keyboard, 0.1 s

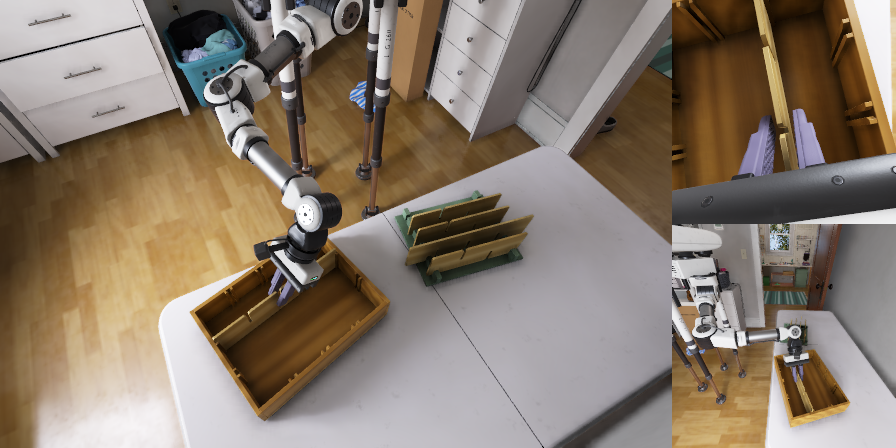R -128 737 314, -41 84 -36, -65 1 76, 20. Base. Camera 1545, -1 83 55, 100 1 0

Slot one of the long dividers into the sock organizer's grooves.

> z9
